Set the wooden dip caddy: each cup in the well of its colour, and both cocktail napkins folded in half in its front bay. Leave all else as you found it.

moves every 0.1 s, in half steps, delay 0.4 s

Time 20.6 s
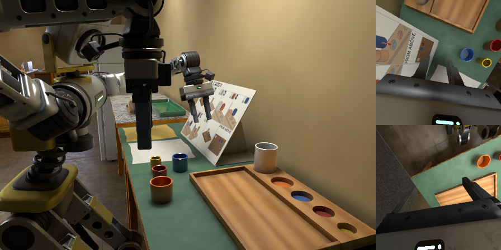C516 R482538362500600500488500599110e416494335 L512563486520596478410509459041e465526556

L468498571510536507500
L470498570509536505500
L468498571509536505500
L468498571509536505500
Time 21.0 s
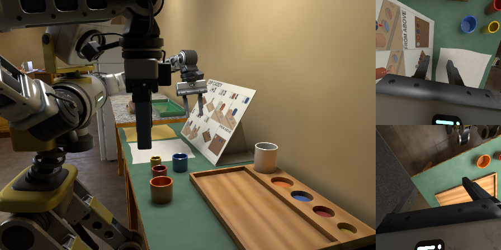C516 R482538362500600500488500599110e416494335 L505562501511598481401508485041e456527565

L471498568509534505500
L476498554509528505500
L483500540506522504500
L490500522
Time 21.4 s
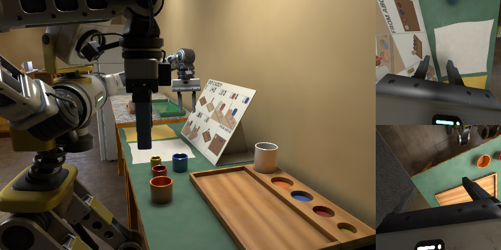C516 R482538362500600500488500599110e416494335 L498562516502599485401504513041e447528571

hold
hold
hold
hold
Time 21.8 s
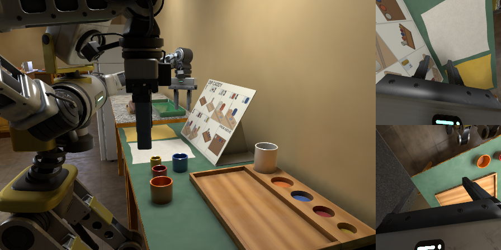C516 R482538362500600500488500599110e416494335 L493561527497599490405500532041e441530574

hold
R500504500
R499510498503496501500
R501520497507490501500
R501532497509486500500
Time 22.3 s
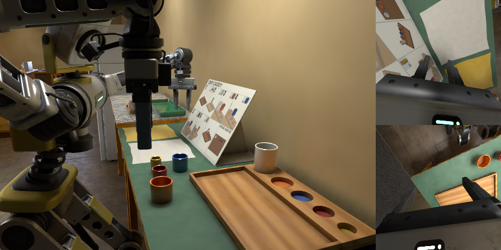C516 R482538362500600500488500599110e416494335 L493561527497599490405500532041e440530574

R503544501511482500500e510550469
R503552507513476501500e515562465
R505560515515468500500e523568468
R508566527515462500500e530574469
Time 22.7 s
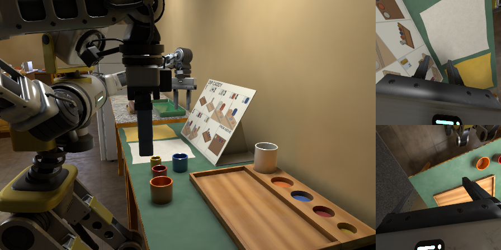C516 R482541362499600503483496598110e416496334 L493561527497599490405500532041e440530574

R509570540516456497500e543582474
R511570554516450497500e549584478
R512566567515446495500e559586485
R511560578514442492500e569582493
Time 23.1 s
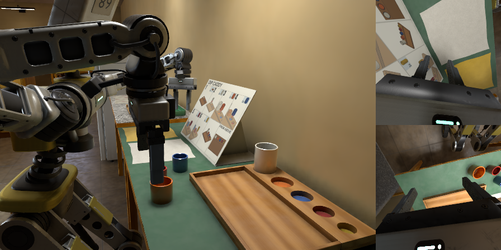C516 R483553364498599514463486592110e419509327 L493561527497599490405500532041e440530574

R508552586512438488500e575574506
R504546592511434486500e578564513
R498538593510434487500e580552522
R495528592509438485500e579542530
